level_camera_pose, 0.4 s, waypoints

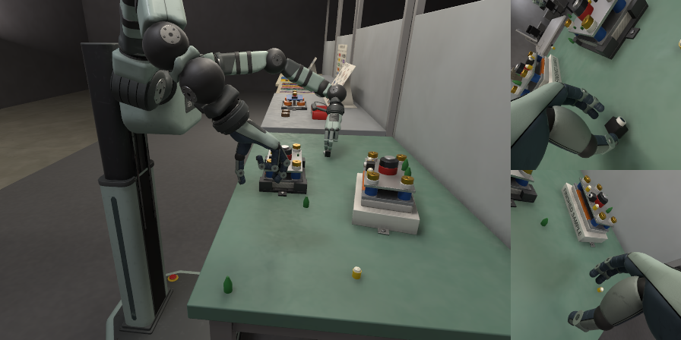R 9 231 549, 0 100 0, 97 0 23, 53, tips 13 7 105, 20 71 106, 5 72 106, -8 34 55. L 274 351 1142, 0 100 -1, 25 1 97, 33, tips 13 -17 104, 19 -62 105, 5 -62 105, -8 -34 55. Base. Camera 1248, 0 37 93, 100 -1 0
R502558387500600500597500523053t500500500i500500500m500500500r500500500 L568588536500600499525501597033t500500500i500500500m500500500r500500500 B500500500

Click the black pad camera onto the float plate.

Rt500499500 L569592535500600499525501597033t500499500m500502500r500500499
